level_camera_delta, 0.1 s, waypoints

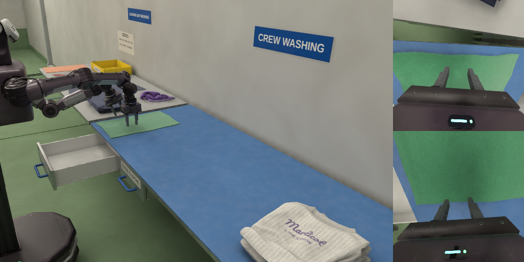R -369 747 1857, 0 100 0, 84 0 55, 45. L -488 744 2048, 27 94 19, 79 -33 51, 45. Base. Camera 1629, 1 39 92, 100 -2 0

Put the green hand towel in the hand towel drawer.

R501502503500499500500 L501502502501500497500 B500500500
